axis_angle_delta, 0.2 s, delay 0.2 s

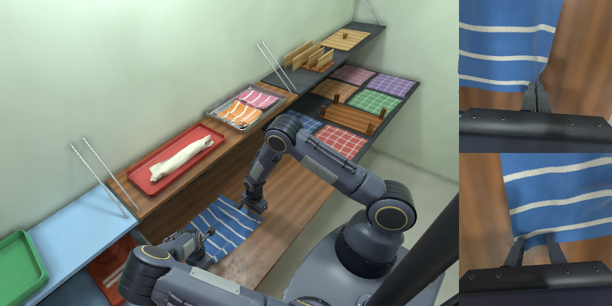R 486 -123 20, 0 7 -100, 100 0 0, 38. L 480 180 38, 0 -7 -100, -100 0 0, 2. Base. Camera 53 343 1013, 55 -48 -69, -72 -69 -10

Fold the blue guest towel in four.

right position: -0.8 -0.1 0.1; rotation: -0.72 0.64 0.27 0.1; gripper: 3.5
left gripper: 0.2
base: 0.0 0.0 0.0
